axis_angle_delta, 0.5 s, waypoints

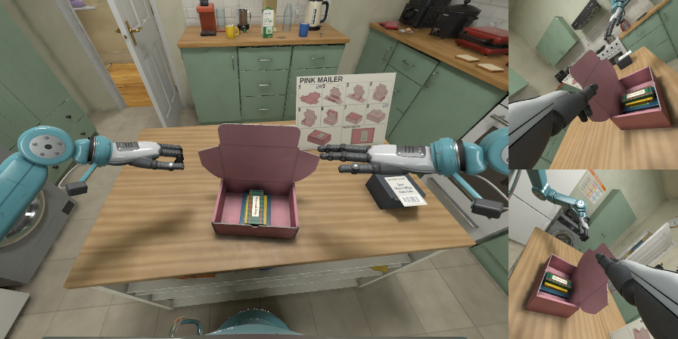R 398 -230 1041, 13 26 -96, 47 83 29, 29, tips 53 105 75, 27 144 97, 4 154 102. L 461 234 993, 11 -23 -97, -55 80 -25, 0, tips 64 -96 80, 23 -80 105, 5 -84 111. Base. Head 0 49. Camera 140 0 1377, 66 0 -75, 0 -100 0

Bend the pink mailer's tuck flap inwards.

right position: 7.4 4.1 1.1; rotation: 0.97 -0.06 -0.23 12.4; gripper: 2.9; thumb: 0.3 -0.1 0.0; index: 0.0 0.0 0.0; middle: 0.0 0.0 -0.1
left position: -0.2 -0.6 -0.5; rotation: -0.35 0.64 0.69 21.3; thumb: 0.0 0.0 -0.1; index: 0.0 0.0 0.1; middle: 0.0 0.0 0.0
base: 0.0 0.0 0.0
